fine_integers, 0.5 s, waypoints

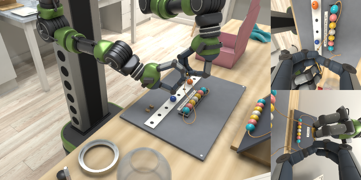R 580 -143 142, 91 41 10, -16 13 98, 0, tips 0 -5 129, 12 2 128, -12 5 131. L 567 -107 131, -34 -11 -93, 93 -15 -32, 0, tips 0 7 129, 12 -3 128, -12 -9 131. Base. Camera 805 -717 523, -49 65 -59, 80 60 0
58049,-14335,14247,7715,14652,14354,0,0,-538,12891,1152,180,12829,-1151,524,13057,56738,-10668,13130,-22246,-19492,5053,0,0,664,12881,1151,-256,12790,-1152,-917,13140,0,0,0

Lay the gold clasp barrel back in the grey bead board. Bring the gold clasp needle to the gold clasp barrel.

57964,-14155,14246,7717,14655,14382,0,0,-1205,12912,1151,860,12917,-1152,1111,13071,56782,-10875,13206,-22280,-19509,5039,0,0,305,12666,1152,-172,12717,-1151,295,12243,-5,-9,-2
